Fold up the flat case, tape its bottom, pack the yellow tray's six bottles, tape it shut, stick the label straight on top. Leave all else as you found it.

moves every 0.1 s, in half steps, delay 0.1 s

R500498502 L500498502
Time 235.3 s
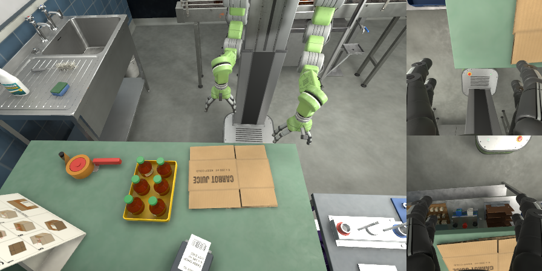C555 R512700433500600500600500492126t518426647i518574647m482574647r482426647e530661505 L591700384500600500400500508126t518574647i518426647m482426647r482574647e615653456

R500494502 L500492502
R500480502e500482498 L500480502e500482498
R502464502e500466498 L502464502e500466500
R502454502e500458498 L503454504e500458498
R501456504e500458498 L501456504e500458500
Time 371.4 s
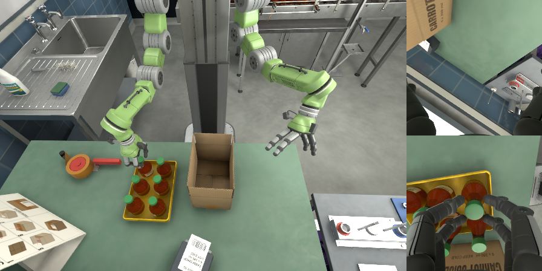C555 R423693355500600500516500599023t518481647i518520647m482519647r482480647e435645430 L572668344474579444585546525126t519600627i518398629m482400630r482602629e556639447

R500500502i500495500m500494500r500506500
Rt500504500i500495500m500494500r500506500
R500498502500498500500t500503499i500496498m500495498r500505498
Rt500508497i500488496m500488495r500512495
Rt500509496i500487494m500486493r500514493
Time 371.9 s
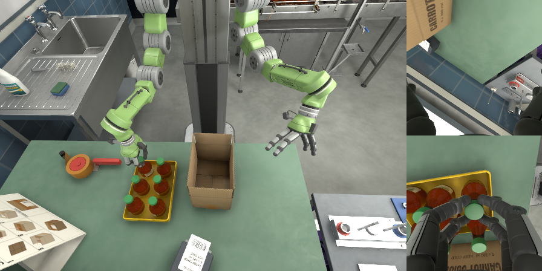C555 R423693355500600500516500599009t518488646i518512646m482513647r482487647e435645430 L572668344474579444585546525126t519600627i518398629m482400630r482602629e556639447

Rm500488495r500512495
hold
R500498502i500490496r500510496
hold
hold
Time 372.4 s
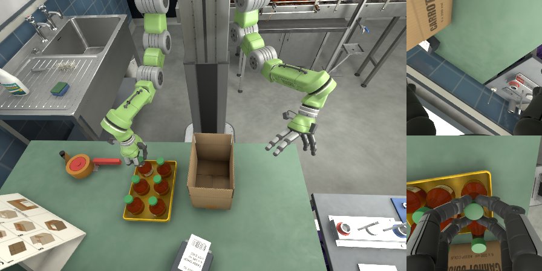C555 R423693355500600500516500599005t519489646i518510645m482510645r482489645e435645430 L572668344474579444585546525126t519600627i518398629m482400630r482602629e556639447

hold
R498500504
hold
R500498504
R500490502
R498476502
R498450502498500500500t500508496i500489495
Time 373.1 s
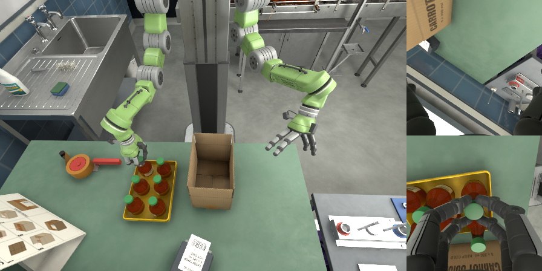C555 R422690355500600500516500599005t519489646i518510645m482510645r482489645e435644430 L572668344474579444585546525126t519600627i518398629m482400630r482602629e556639447

R500426502496500500500t500510495i500487494m500488495r500512495
R500406502492500500500t499511495i500485493m500486494r500514494e500470494
R502398504492500502500t499512495i500484492m500484493r500516493
R502396504492500502500i500483491m500482491r500518491 L500498504
R506396502490500500500t499509496i500485493m500483492r500517492
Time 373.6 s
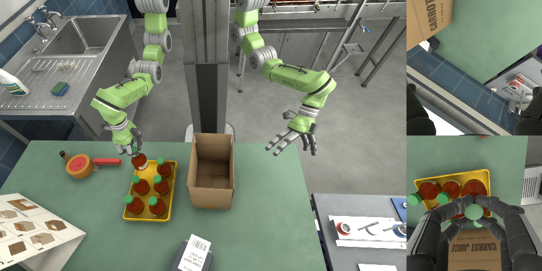C555 R423667355499600494515507599000t519492645i518508644m482510645r482489645e435635429 L572668344474579444585546525126t519600627i518398629m482400630r482602629e556639447

R514396498486500502500t499507496i500486494m500485493r500515493
R524398495482500503500t499506497i500488495m500487494r500514494
R532402495480500503500t499505497i500489495m500488494r500513494
R536406495478500503500m500489495r500512495
R548420495480500503500i500490496
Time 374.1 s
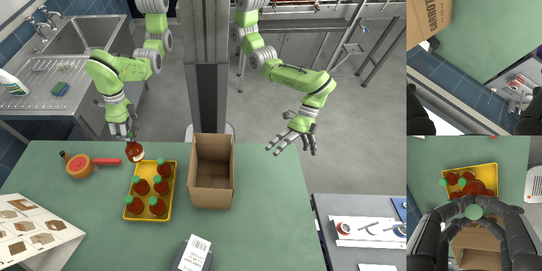C555 R429641352496597477515524596001t519492644i518508645m482510645r482489645e438623431 L572668344474579444585546525126t519600627i518398629m482400630r482602629e556639447

R558436494484500502500i500490495
R572456496490498502500t499507497i500488495m500487494r500514494
R584470499494496500500i500488494r500515493
R594486501
R598494501498496500500
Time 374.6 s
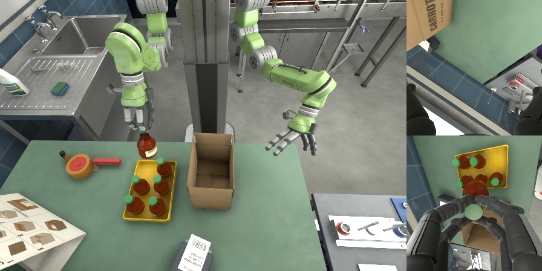C555 R450630351495595468513532594000t519492644i518508644m482510645r482489645e448619431 L572668344474579444585546525126t519600627i518398629m482400630r482602629e556639447

R600498501
R602496501500496498500
R602496501500496498500i500489495r500514494
R600498499
R600498499498496500500
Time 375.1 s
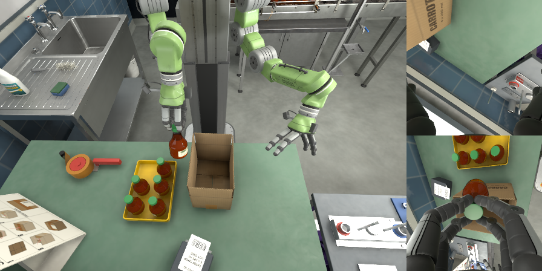C555 R478630350496595468510532594000t519492645i518508644m482509645r482489645e461616429 L572668344474579444585546525126t519600627i518398629m482400630r482602629e556639447

R600496501
R600496501498496498500
R596496501500496498500
R578496502500496498500
R554496502
